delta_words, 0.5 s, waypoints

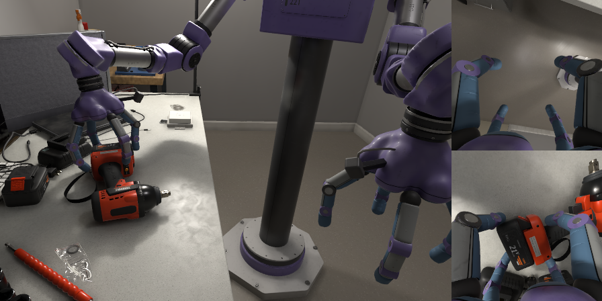R -284 408 713, 21 97 -10, -64 6 -77, 128, tips 0 -71 179, 64 0 179, -1 77 178, -64 0 179. L 275 324 359, 0 100 0, -92 0 39, 148, tips 0 87 179, 81 0 179, 0 -81 179, -81 0 179. Camera 466, 3 46 89, 100 -7 0

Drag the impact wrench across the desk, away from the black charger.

R right 2 down 5 away 1 tipaway 1 tipright 1 close 12t500520496i467500491m501468496r533500491 L right 0 close 26t500483500i490500500m500510500r510500500
